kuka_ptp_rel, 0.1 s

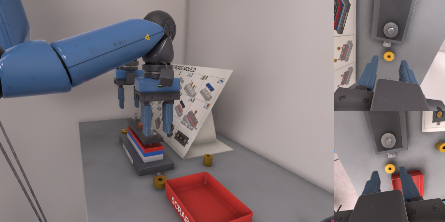R joints -18 5 106 0 -111 -73, 438 -101 990, 0 0 -100, 100 1 0, 41. L joints -7 2 109 0 -111 -83, 438 176 989, 0 1 -100, -100 0 0, 44. Torso joints 831. Base. Camera 269 -539 1159, 39 88 -26, 92 -40 3

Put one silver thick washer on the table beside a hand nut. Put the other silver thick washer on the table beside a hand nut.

R: PTP_REL {A1 -2.36, A2 1.28, A3 -1.47, A4 -0.26, A5 0.40, A6 2.27}
L: PTP_REL {A1 -2.54, A2 0.81, A3 -0.84, A4 0.30, A5 0.21, A6 2.66}
L: GRIP(39.8)
